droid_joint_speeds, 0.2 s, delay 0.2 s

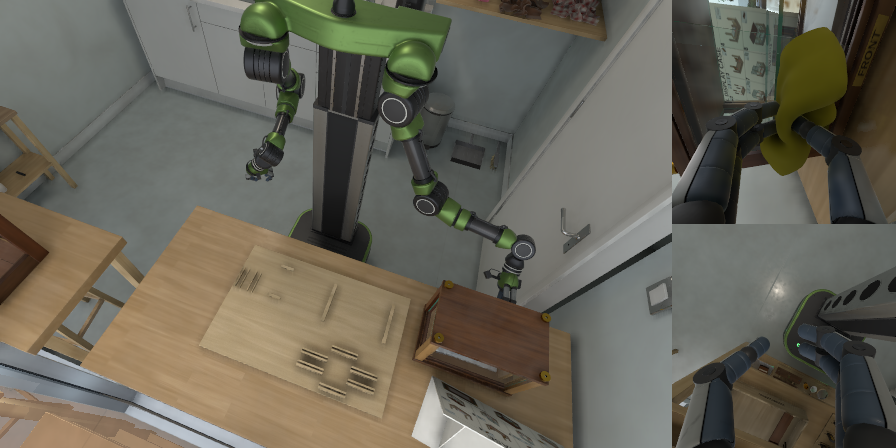R joints -10 -51 135 -40 -86 -118, 110 -295 836, -33 -13 -93, -56 83 9, 31, tips 0 -25 145, 12 24 146, -12 24 147. L joints 78 25 70 34 -86 -77, 391 749 929, 97 1 -25, -25 0 -97, 6, tips 0 11 144, 12 -12 146, -12 -10 145. Torso joints 646. Base. Camera 979 303 2038, -53 -14 -83, -35 94 6

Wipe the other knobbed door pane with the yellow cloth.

[-0.01, 0.00, 0.00, 0.00, -0.01, 0.01, 0.75, 0.000, 0.000, 0.000, 0.000, 0.000, 0.000, 0.000, 0.000, 0.000, 0.02, 0.20, -0.29, 0.01, 0.06, -0.07, 1.00, 0.000, 0.000, 0.000, 0.000, 0.000, 0.000, 0.000, 0.000, 0.000, 0.000, 0.000, 0.000, 0.00]
